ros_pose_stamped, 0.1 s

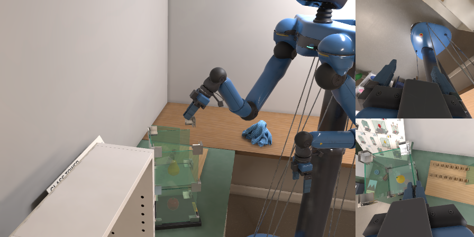R 618 39 447, 58 1 -81, 1 -100 0, 11. L 118 217 171, -12 0 -99, 0 -100 0, 94. Base. Camera 860 1452 1060, -13 -91 -40, -99 13 2
right_pose: {position: {x: 0.6176, y: 0.0390, z: 0.4470}, orientation: {x: -0.952, y: -0.007, z: -0.305, w: 0.001}}
right_gripper: {position: 0.0106}
left_pose: {position: {x: 0.1177, y: 0.2172, z: 0.1713}, orientation: {x: 0.998, y: 0.002, z: -0.059, w: 0.001}}
left_gripper: {position: 0.0940}
base: {forward: 0.0000, left: 0.0000, turn_left: 0.000}

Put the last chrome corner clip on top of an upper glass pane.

right_pose: {position: {x: 0.6163, y: 0.0416, z: 0.4348}, orientation: {x: -0.953, y: -0.009, z: -0.303, w: 0.004}}
right_gripper: {position: 0.0000}
left_pose: {position: {x: 0.1180, y: 0.2164, z: 0.1714}, orientation: {x: 0.998, y: 0.002, z: -0.059, w: 0.001}}
base: {forward: -0.0001, left: -0.0001, turn_left: 0.000}
